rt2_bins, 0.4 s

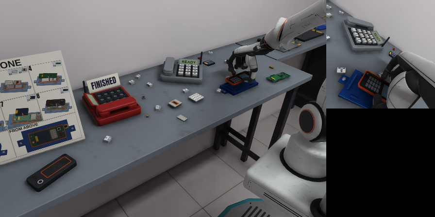R 473 -213 34, 3 3 -100, 98 -21 2, 30, tips 23 31 158, 23 101 157, 9 64 89, -15 60 80, -31 59 72. Base. Camera -55 822 616, 57 -59 -56, -71 -71 2

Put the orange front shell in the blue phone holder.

0 121 136 124 127 128 136 227 128 129 127 128 128 128 128 128 128 128 128 128 128 128 128 128 128 128
